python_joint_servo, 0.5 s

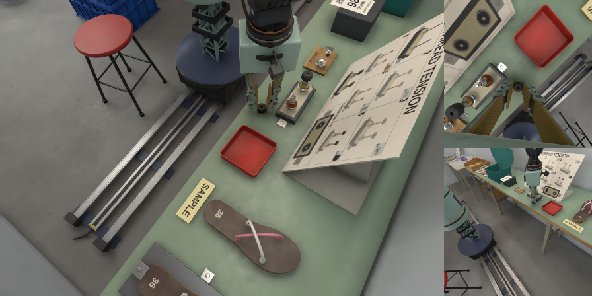R joints 44 53 102 0 25 -169, 598 -545 787, 0 0 -100, -82 -58 0, 26. Torso joints 146. Camera 792 -947 1381, -31 34 -89, 82 56 -7
arm.servo_j([0.766, 0.922, 1.777, 0.008, 0.440, -2.958])
arm.gripper.move(0.026)
torso.move(0.146)

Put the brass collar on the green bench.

arm.servo_j([0.765, 0.918, 1.777, 0.002, 0.446, -2.955])
arm.gripper.move(0.040)
